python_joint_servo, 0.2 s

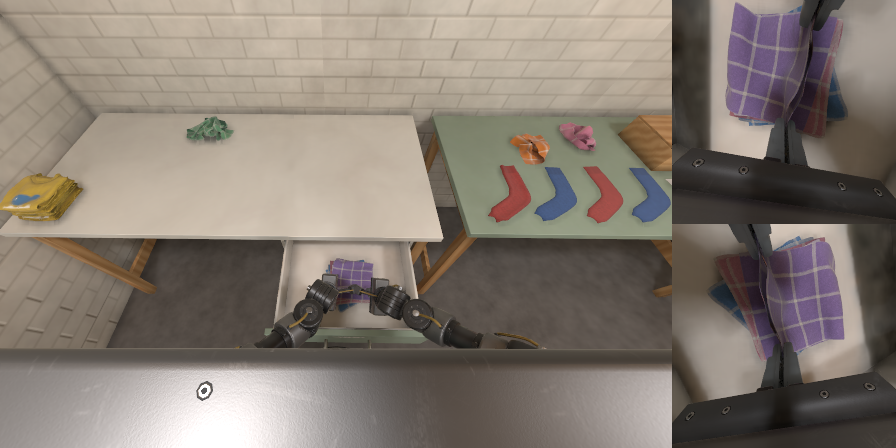R joints 8 21 -59 82 -1 -45 -24, 399 -119 692, 42 19 -89, 91 -8 42, 2. L joints 3 -2 -45 70 15 -49 -64, 411 8 693, 40 -15 -90, -91 8 -42, 2. Torso joints 889. Base. Head 0 57. Camera 120 0 1571, 54 0 -84, 0 -100 0
right.servo_j([0.136, 0.370, -1.029, 1.428, -0.012, -0.792, -0.424])
right.gripper.move(0.002)
left.servo_j([0.050, -0.031, -0.790, 1.221, 0.262, -0.855, -1.123])
left.gripper.move(0.002)
torso.move(0.889)
base.move(0.000, 0.000, 0.000)
head.move(0.002, 0.999)

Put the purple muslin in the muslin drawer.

right.servo_j([0.143, 0.376, -1.037, 1.426, -0.036, -0.792, -0.397])
right.gripper.move(0.001)
left.servo_j([0.048, -0.034, -0.781, 1.219, 0.249, -0.868, -1.120])
